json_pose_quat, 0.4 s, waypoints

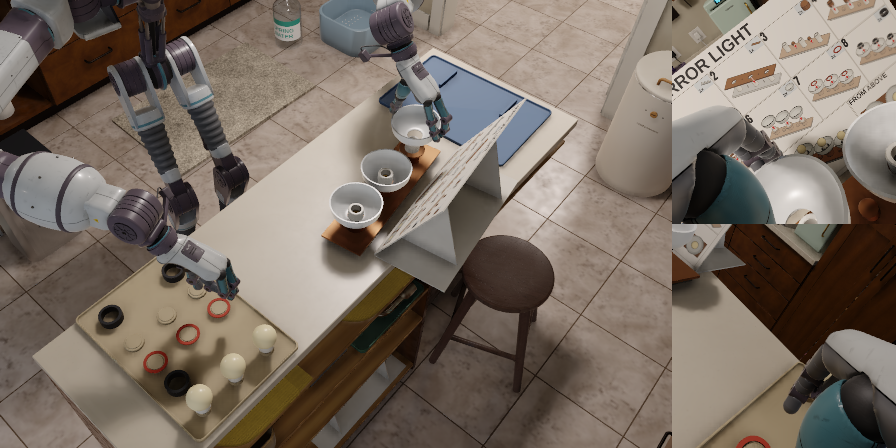R 779 -297 92, 1 2 -100, 85 53 2, 36, tips 21 19 154, 21 97 154, 9 55 93. L 689 355 153, 0 0 -100, -98 -18 0, 119, tips 21 15 151, 30 -130 153, 6 -127 155. Camera 1558 -551 1267, -50 38 -78, 60 80 0
{"right": {"position": [0.779, -0.297, 0.092], "rotation": [0.001, -0.483, -0.876, -0.010], "gripper": 0.036, "thumb": [0.021, 0.019, 0.154], "index": [0.021, 0.097, 0.154], "middle": [0.009, 0.055, 0.093]}, "left": {"position": [0.689, 0.355, 0.153], "rotation": [0.000, -0.768, 0.640, -0.003], "gripper": 0.119, "thumb": [0.021, 0.015, 0.151], "index": [0.030, -0.130, 0.153], "middle": [0.006, -0.127, 0.155]}}

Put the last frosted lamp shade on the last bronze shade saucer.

{"right": {"position": [0.779, -0.297, 0.091], "rotation": [0.000, -0.476, -0.879, -0.010], "thumb": [0.022, 0.019, 0.154], "index": [0.021, 0.097, 0.155], "middle": [0.009, 0.054, 0.093]}, "left": {"position": [0.688, 0.353, 0.142], "rotation": [-0.012, -0.768, 0.640, -0.012], "gripper": 0.109, "thumb": [0.020, -0.001, 0.156], "index": [0.029, -0.118, 0.157], "middle": [0.006, -0.123, 0.155]}}
